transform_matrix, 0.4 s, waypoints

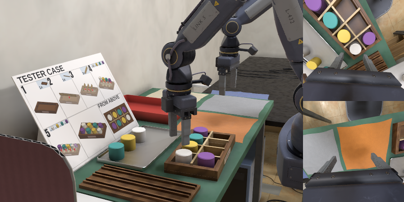R 412 -169 128, 0 0 -100, 0 100 0, 110. L 400 262 96, -1 0 -100, -80 59 1, 61. Base. Camera -7 1102 472, 48 -83 -28, -87 -50 -2
right matrix: -1.000 0.000 -0.002 0.412 0.000 1.000 0.000 -0.169 0.002 0.000 -1.000 0.128; gripper: 0.110
left matrix: -0.594 -0.804 -0.012 0.400 -0.804 0.594 -0.001 0.262 0.008 0.009 -1.000 0.096; gripper: 0.061
base: 0.000 0.000 0.000

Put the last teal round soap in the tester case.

right matrix: -1.000 0.000 -0.001 0.412 0.000 1.000 0.000 -0.169 0.001 0.000 -1.000 0.129
left matrix: -0.595 -0.804 -0.006 0.555 -0.804 0.595 0.000 0.289 0.004 0.005 -1.000 0.096
